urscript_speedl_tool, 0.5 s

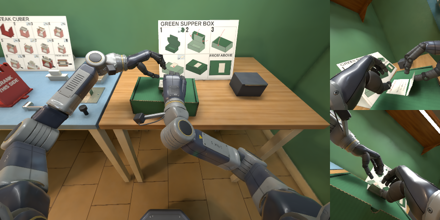R 10 290 424, -4 53 85, 2 -85 53, 17, tips 14 32 124, 21 63 125, 4 63 125, -12 64 122, -28 66 109. L -21 271 500, 74 67 9, -60 71 -38, 30, tips 15 -24 124, 21 -69 125, 4 -69 125, -13 -70 122, -27 -72 109. Base. Head 0 45. Camera 1270, 0 71 70, 100 0 0

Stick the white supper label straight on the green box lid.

speedl(in_tool([0.000, -0.017, 0.003, -0.01, 0.00, 0.00]), a=5) # right
rq_move(202) # right
set_thumb([0.003, -0.003, 0.000]) # right
set_index([0.000, 0.000, 0.000]) # right
set_middle([0.000, 0.000, 0.000]) # right
set_ring([0.000, 0.000, 0.000]) # right
set_little([0.000, 0.000, 0.000]) # right
speedl(in_tool([0.057, 0.007, 0.087, 0.00, 0.00, 0.00]), a=5) # left
rq_move(176) # left
set_thumb([0.000, 0.000, 0.000]) # left
set_index([0.000, 0.000, 0.000]) # left
set_middle([0.000, 0.000, 0.000]) # left
set_ring([0.000, 0.000, 0.000]) # left
set_little([0.000, 0.000, 0.000]) # left
set_base([0.000, 0.000, 0.000])
set_head([0.00, 0.00])
